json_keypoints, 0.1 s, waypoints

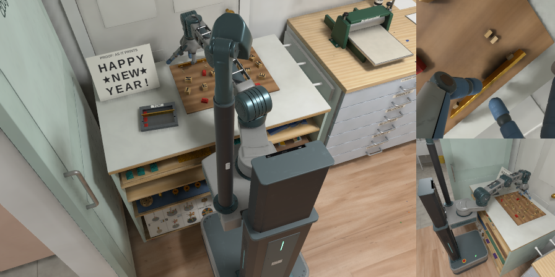R 802 52 46, 17 0 -99, 99 0 17, 20, tips 0 -20 157, 124 0 138, 0 20 157, -124 0 138. Base. Camera -624 350 1206, 60 -15 -78, -30 -95 -5
{"arm": {"points": [781.7, 52.3, 163.9, 782.3, 52.0, 42.3, 821.9, 52.1, 49.1], "thumb": [0.0, -19.6, 157.2], "index": [123.9, 0.0, 138.2], "middle": [0.0, 19.6, 156.9], "ring": [-124.0, 0.0, 138.0]}, "base": [0.0, 0.0, 0.000]}

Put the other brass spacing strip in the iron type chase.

{"arm": {"points": [779.9, 51.7, 152.8, 780.8, 52.1, 31.1, 820.7, 51.3, 38.2], "thumb": [0.0, -20.4, 156.7], "index": [123.1, 0.0, 138.7], "middle": [0.0, 19.3, 156.5], "ring": [-124.0, 0.0, 137.9]}, "base": [0.0, 0.0, 0.001]}
